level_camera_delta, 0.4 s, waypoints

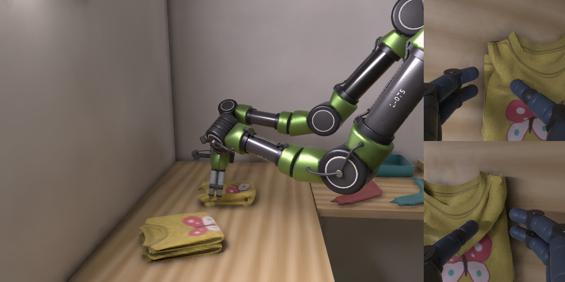R 9 414 1254, -19 96 -18, 7 20 98, 36, tips 0 -27 145, 12 26 147, -12 26 147. L -1 413 1110, -14 97 17, 7 -17 98, 36, tips 0 27 145, 12 -26 146, -12 -26 146. Base. Camera 467, -1 23 97, 100 3 0

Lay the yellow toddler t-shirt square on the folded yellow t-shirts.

R500529500497497485499t500500500i500500500m500500500 L499529500501502487499t500500500i500500500m500500500 B500500500
